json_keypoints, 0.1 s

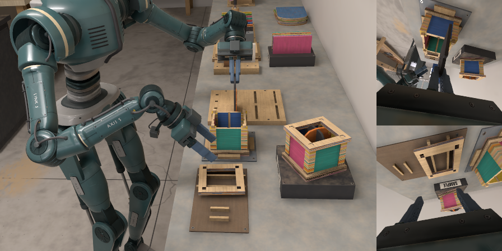R 553 -197 131, 63 28 -73, -40 92 0, 82. L 512 98 195, 25 -70 -67, 94 35 -1, 5. Base. Camera 945 -1049 758, -41 76 -51, 90 44 -6
{"right": {"points": [477.9, -229.8, 217.8, 573.7, -243.4, 130.4, 533.0, -149.9, 130.8]}, "left": {"points": [481.3, 181.6, 275.5, 523.5, 102.2, 195.0, 499.8, 93.5, 195.2]}, "base": [0.0, 0.0, 0.000]}

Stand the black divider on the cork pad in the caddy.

{"right": {"points": [478.0, -229.9, 218.0, 573.8, -243.4, 130.6, 533.1, -149.9, 131.0]}, "left": {"points": [485.8, 134.4, 276.0, 525.9, 53.8, 196.0, 506.8, 46.8, 196.1]}, "base": [0.0, -0.2, 0.000]}
